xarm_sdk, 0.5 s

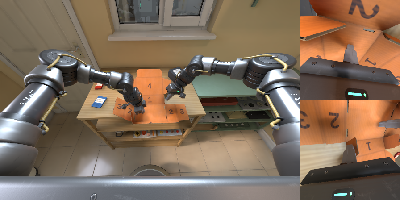R 582 -124 72, -1 40 -92, -31 87 38, 0. L 515 46 17, 15 -23 -96, 99 6 14, 0. Base. Head 0 50. Camera 123 -1 601, 64 0 -76, 0 -100 0
right.set_servo_cartesian([581.8, -123.6, 72.1, 157.6, 6.7, -163.4])
right.set_gripper_position(0)
left.set_servo_cartesian([515.5, 46.4, 16.7, 171.6, 13.8, 91.7])
left.set_gripper_position(0)
base.move(0.0, 0.0, 0.0)
head.move(0.0, 50.0)

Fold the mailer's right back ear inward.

right.set_servo_cartesian([551.1, -175.3, 79.0, 161.2, 17.9, -136.3])
left.set_servo_cartesian([514.7, 46.4, 4.6, 172.4, 13.9, 91.7])
head.move(0.1, 50.0)
